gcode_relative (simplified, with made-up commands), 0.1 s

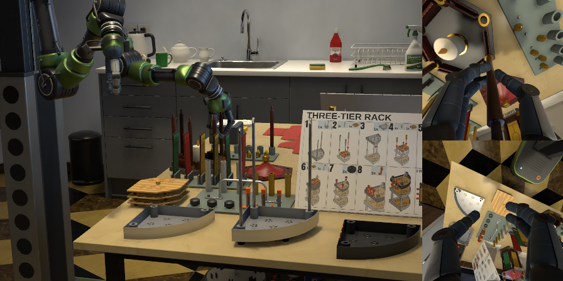R 402 -400 360, 0 0 -100, -49 87 0, 45, tips 0 -31 145, 12 31 147, -12 31 147. L 556 138 117, 6 6 -100, 65 76 8, 1, tips 0 10 144, 12 -10 146, -12 -5 145. Base. Camera 1209 -2120 639, -29 93 -22, 96 29 -2

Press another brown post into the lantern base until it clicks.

T1 G91 G1 X-0.3 Y0.1 Z0.1 A0.0 B0.0 C0.0 S45.1
T2 G91 G1 X-0.1 Y-0.7 Z0.6 A0.0 B0.0 C0.0 S0.0
